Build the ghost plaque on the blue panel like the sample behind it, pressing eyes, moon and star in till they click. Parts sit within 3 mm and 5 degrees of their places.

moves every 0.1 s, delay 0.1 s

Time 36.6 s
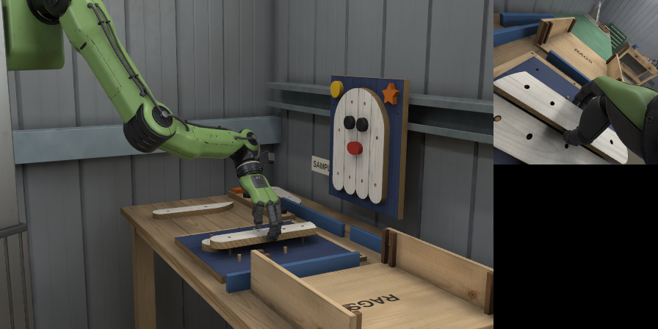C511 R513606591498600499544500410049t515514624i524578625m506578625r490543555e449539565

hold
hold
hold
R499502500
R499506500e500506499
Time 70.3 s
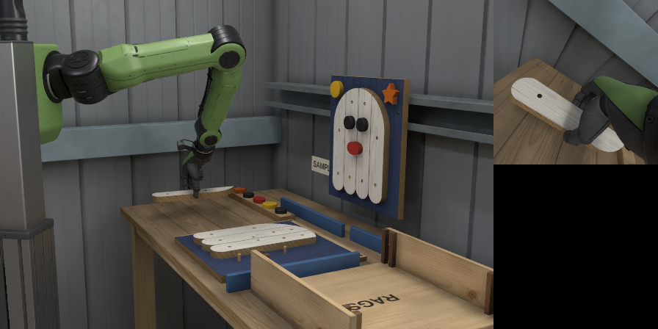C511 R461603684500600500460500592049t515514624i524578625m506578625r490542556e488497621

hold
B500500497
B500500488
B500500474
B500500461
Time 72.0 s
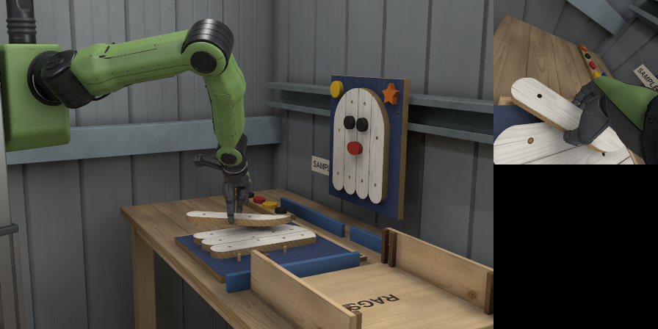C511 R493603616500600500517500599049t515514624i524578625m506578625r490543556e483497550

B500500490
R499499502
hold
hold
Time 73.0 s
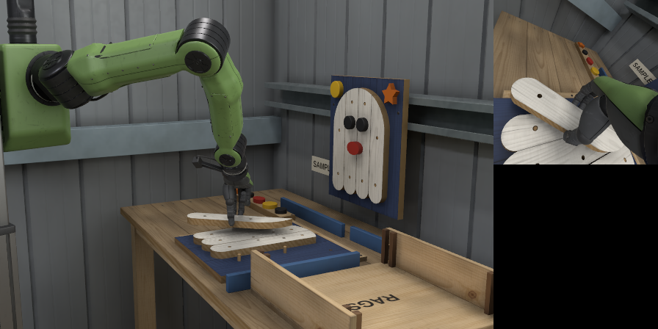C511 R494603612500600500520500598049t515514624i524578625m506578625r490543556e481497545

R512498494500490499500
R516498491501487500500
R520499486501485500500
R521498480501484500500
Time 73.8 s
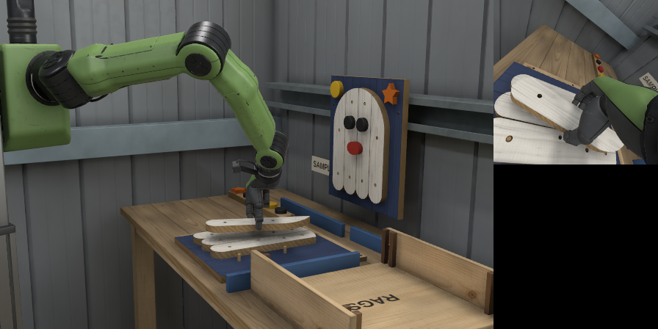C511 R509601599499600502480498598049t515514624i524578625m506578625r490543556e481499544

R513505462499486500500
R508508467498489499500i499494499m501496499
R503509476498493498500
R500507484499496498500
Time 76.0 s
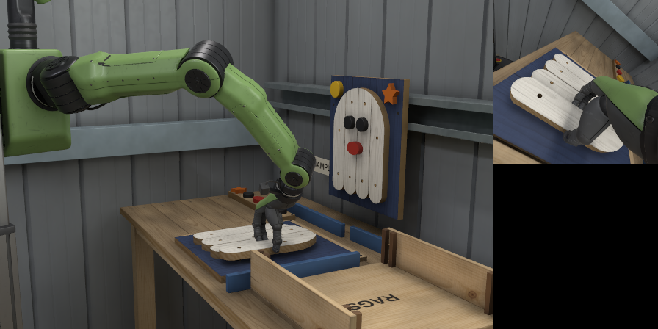C511 R515608578501600500457500590049t515514624i523578625m507578625r490543556e482508544

R500500500t501504500i500498500m500498500
Rt500499500i501500500m500501500
Rt500498500i500501500m500502500
Rt500497500i500503500m500503500
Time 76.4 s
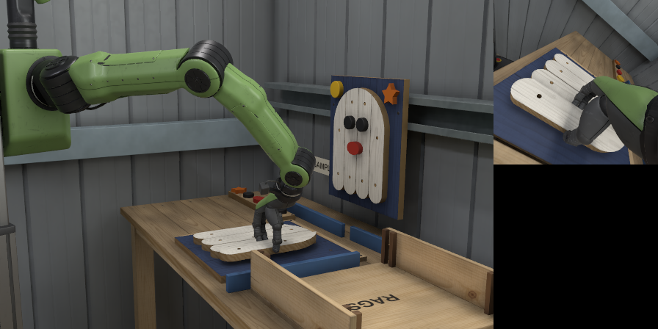C511 R515608578501600500457500590050t515513624i524578625m507578625r490543556e482507544

Rt500496500i499504500m500504500
Ri500505500m500504500r500499504
Ri500504500m500503500r500498506
Rm499502500r500497507
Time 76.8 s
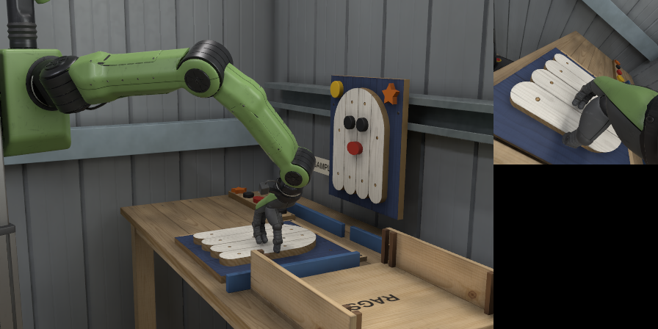C511 R515608578501600500457500590058t515510624i523582625m507583625r490542556e482507544

Rr500499506
Rr500500504
hold
hold
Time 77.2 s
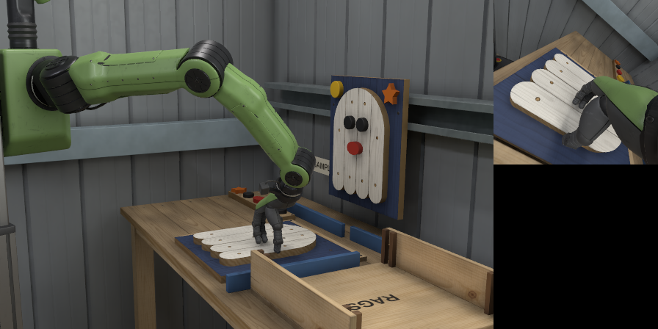C511 R515608578501600500457500590061t515509624i523584625m506584625r490540564e482507544

Rr500500501
R500494500e500494500
R500486500e500486500
R499480501e500481500
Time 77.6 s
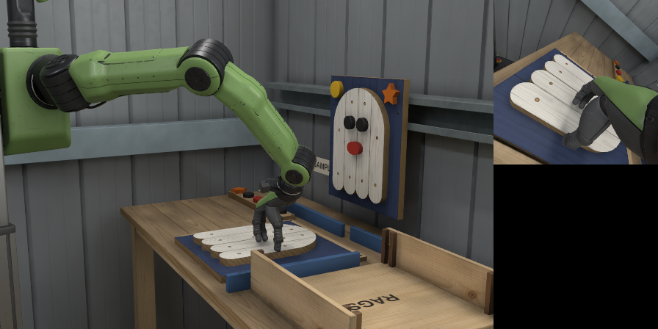C511 R515606578501600500457500590061t515509624i523584625m506584625r490540566e482507544

R499481501e500480499
R499487500e500485499
Re500494499
hold
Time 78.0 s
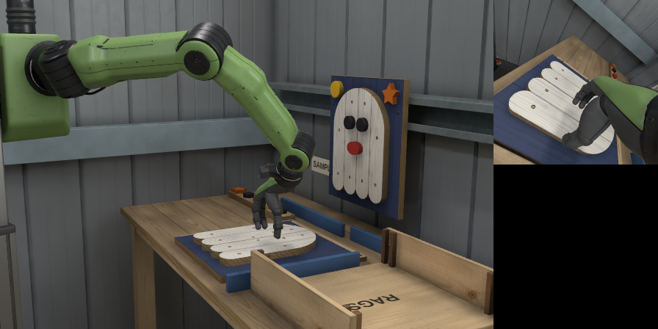C511 R514599578501600500457500590061t515509624i523585625m506584625r490540566e482499544

hold
hold
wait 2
R500505500e500504500
R500511500e500510500
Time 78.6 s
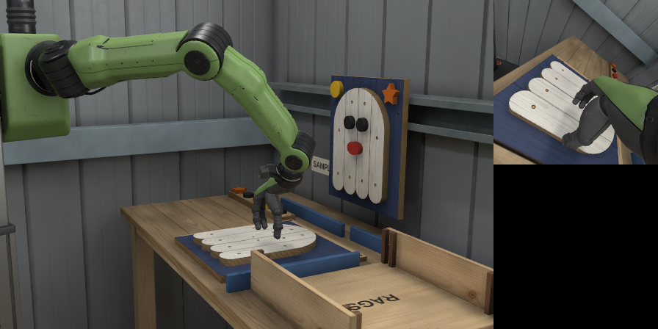C511 R515600578501600500457500590061t515509624i523585625m506584625r490540566e482499544

R500512500e500512500
R501507500
hold
hold
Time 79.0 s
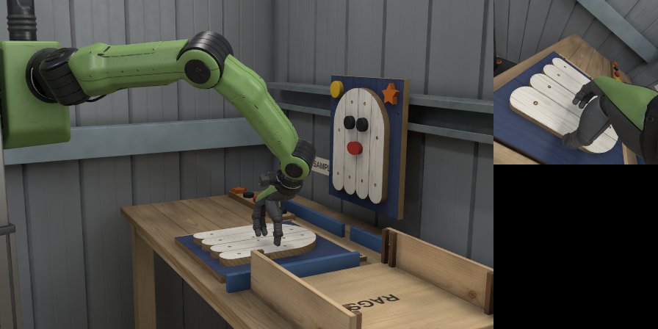C511 R515604578501600500457500590061t515509624i523585625m506584625r490540566e482503544

hold
hold
R500500504502503498500t500503500i500497500m500498500
R500500508504505496500t500505500i500495500m500495500
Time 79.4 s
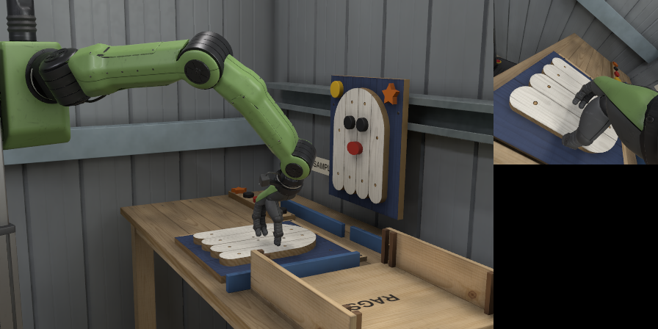C511 R515604578501600500457500590061t515509624i523585625m506584625r490540566e482503544

R500499513506508495500i500495500
R501498517508510493500t500505500i500495500m500495500
R501497520510512493500t500504500i500495500m500495500
R500496522511513493500t500504500
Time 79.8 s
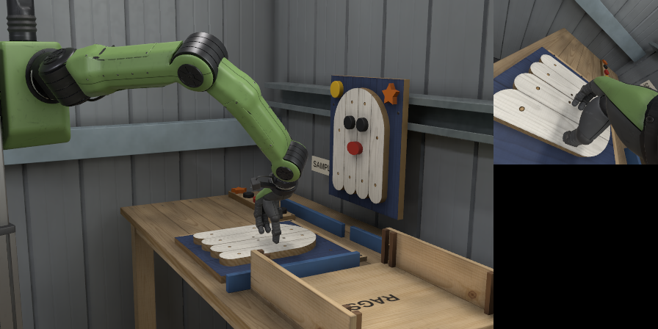C511 R515604584509599509467495594051t515513624i523579625m506580625r490540566e478504537

R500497523511514493500t500502500i500499500m500499500
R500497523511514494500t500506499i500497500m500498500r500500498
R500497521511514494500t500501500i500499500m500499500r500499500
R499498521511514494500t500505500i500497500m500497500r500500499
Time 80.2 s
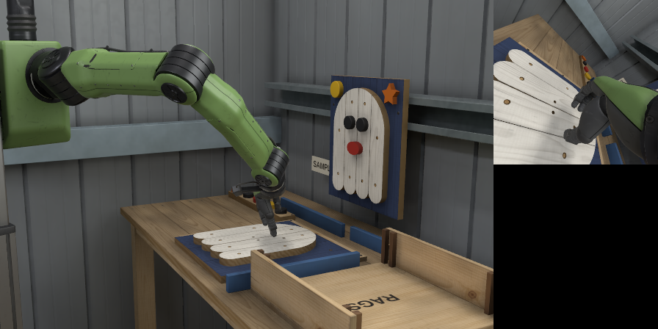C511 R516602594522595521486481597044t515517624i523576625m506576625r490540566e472511526

R498498521511515495500t500499500i500501500m500501500r500500501
R498497520511515496500t500499500
R498497520511515496500
R498498521510515496500
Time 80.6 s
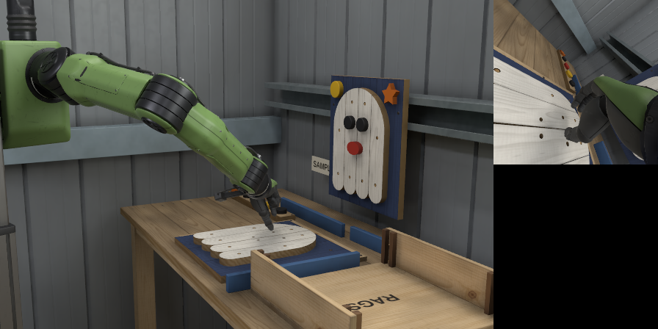C511 R516601603534589530506466594041t515519624i523575625m506575625r490540566e464525518

R497498521510515497500
R497497522510515498500
R497497524511516499500
R497498526510516499500
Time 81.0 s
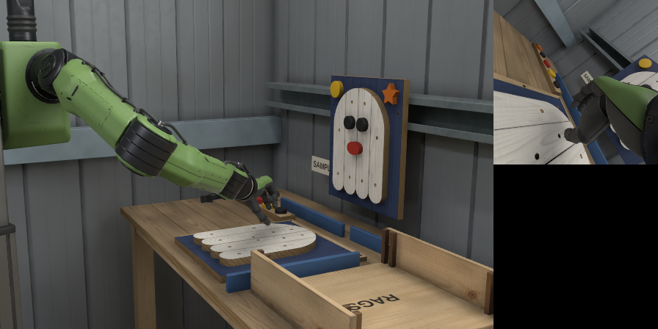C511 R516599613545582534525452584043t515518624i523575625m506576625r490540566e454545517

R497499530509516500500
R498499535509516502500
R498500544507516504500
R499501551504514506500
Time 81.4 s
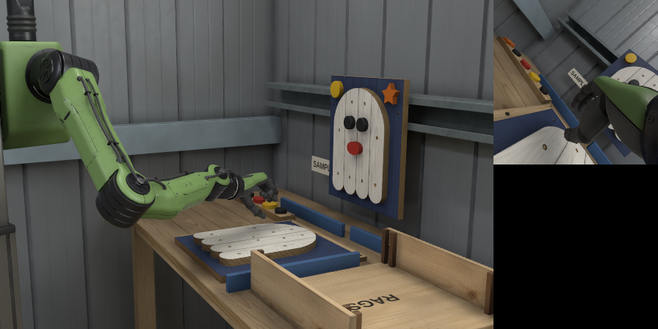C511 R515598625553578533545441567043t515518624i523575625m506576625r490540566e441572530

R500502556500510508500
R501503556497506510500
R501503555495502510500
R500503555494499511500
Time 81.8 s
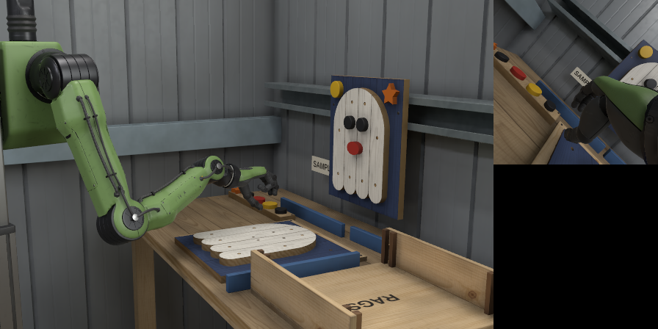C511 R515600649548584525562447558043t515518624i523575625m506576625r490540566e433592566

R500503555492497511500
R500503555491495512500
R499504555491493512500
R498504555491492512500
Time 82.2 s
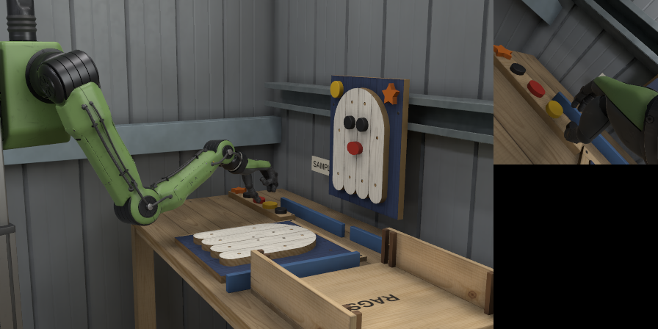C511 R515601672532593517567465566043t515518624i523575625m506576625r490540566e437589597

R497503554491492512500
R495502553491492512500
R492502549492493511500
R490502544494494509500
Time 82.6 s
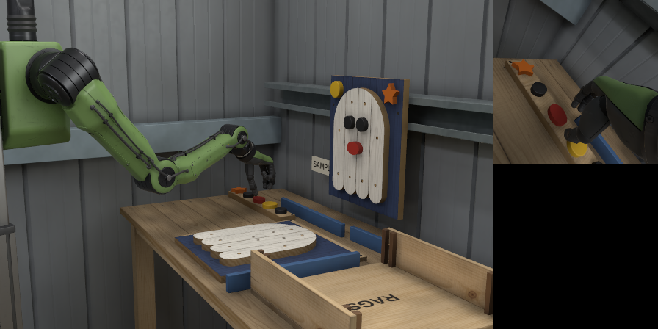C511 R513603696513599505562488577043t515518624i523575625m506576625r490540566e445574621

R487502537496495507500
R485502531498496505500
R485502523500497503500
R486501515501498502500
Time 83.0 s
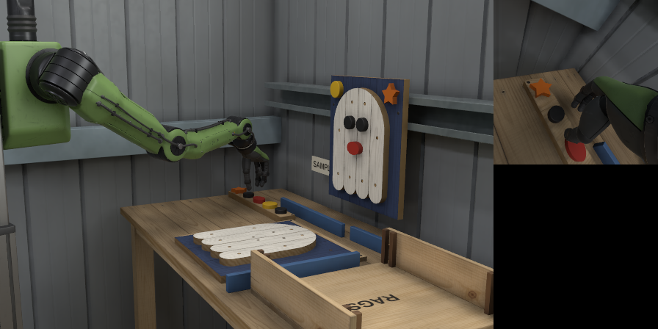C511 R507604713501600499556500583043t515518624i523575625m506576625r490540566e449557635

R492501507
hold
R499500500
hold
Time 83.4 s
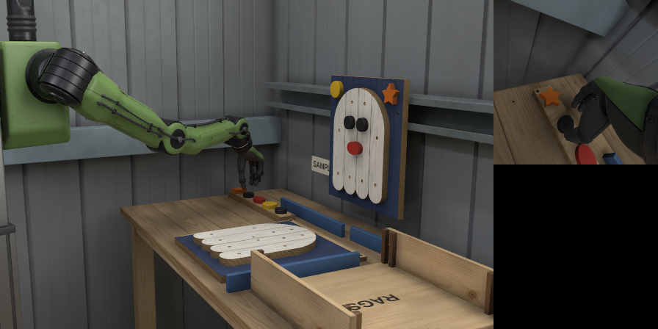C511 R504604717500600500555501584043t515518624i523575625m506576625r490540566e448554638

hold
R500507500501500499500
R500515500
R500517500
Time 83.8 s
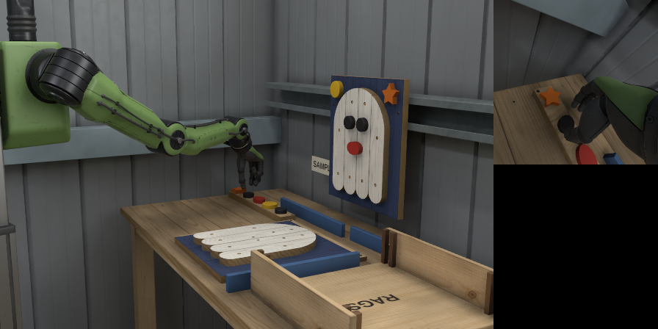C511 R503605717500600500555500584043t515518624i523575625m506576625r490540566e448555637

R500514500
hold
R500502500
hold
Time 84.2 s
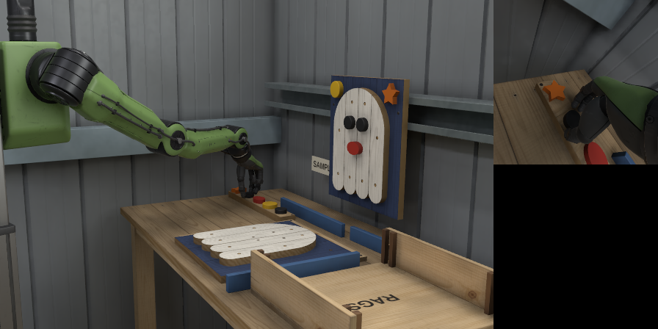C511 R503611717500600500555500584043t515518624i523575625m506576625r490540566e448555637

Rt500505500i500496500m500496500
hold
Ri500496500m500496500
Rt500504500i500496500m500496500
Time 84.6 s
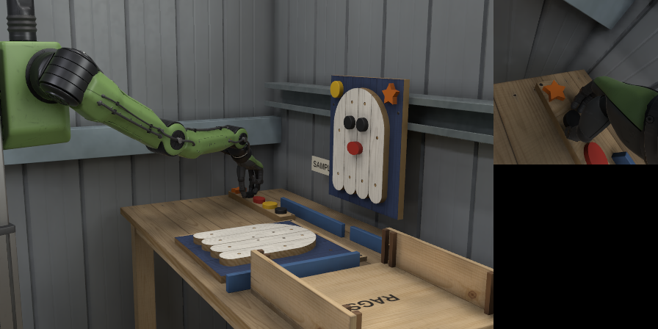C511 R503611717500600500555499584035t515522624i523572625m506573625r490540566e448555637

Ri500496500m500496500
Rt499500500i500496500m500496500
Rt500498500i500495500m500496500
Rt500503500i500499500m500499500
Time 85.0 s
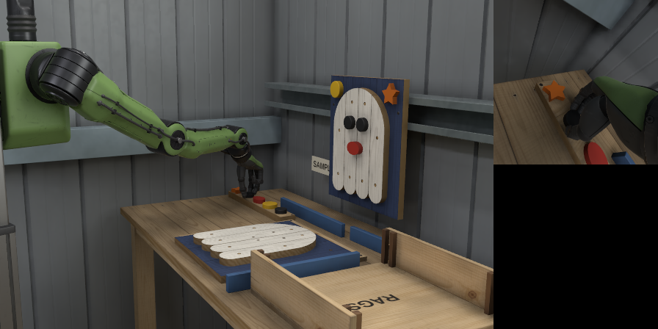C511 R503611717501600500555499584031t515523624i524568625m506569625r490540566e448555637

Rt501512498i500497499m500498499r500500498
Rt502520495i499495498m500496498r500500497
Rt502520495i499492498m500493498
Ri499491498m500491497r500500497
